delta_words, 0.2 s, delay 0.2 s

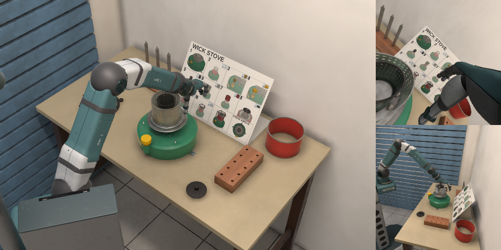R 26 1198 1352, 8 99 10, 58 -13 80, 96, tips 15 -14 122, 21 98 126, 4 98 125. Base. Camera 1427, 0 70 71, 100 0 0

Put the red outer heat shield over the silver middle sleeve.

R right 101 down 33 near 21 tipaway 6 cw 8 tipright 5 close 30t500518502i500483499m500480500 B500500500
